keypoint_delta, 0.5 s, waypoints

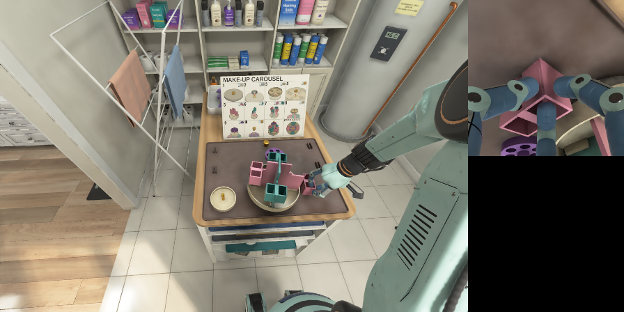R 312 620 363, -26 96 12, -95 -23 -19, 17, tips 0 -16 147, 14 8 147, -14 9 146. Base. Camera 1533, 0 76 64, 100 0 0

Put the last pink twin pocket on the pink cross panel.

R500508499494498500506501502t500506500i495498500m504497500 B500500500
